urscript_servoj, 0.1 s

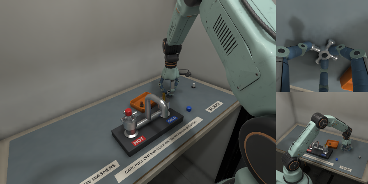R joints 28 39 88 5 46 -122, 480 -267 31, 0 0 -100, -1 100 0, 34, tips 0 -32 146, 16 15 142, -15 15 142. Torso joints 279. Base. Camera -1 254 456, 72 -47 -51, -58 -81 -8
servoj([0.4919, 0.6875, 1.5376, 0.0876, 0.7972, -2.1275])
rq_move(194)
set_thumb([0.000, -0.032, 0.146])
set_index([0.016, 0.015, 0.142])
set_middle([-0.015, 0.015, 0.142])
set_torso([0.279])
set_base([0.000, 0.000, 0.0000])

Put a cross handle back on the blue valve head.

servoj([0.4930, 0.6637, 1.5402, 0.0858, 0.8175, -2.1260])
rq_move(221)
set_thumb([0.000, -0.005, 0.135])
set_index([-0.002, -0.001, 0.130])
set_middle([0.003, -0.002, 0.131])
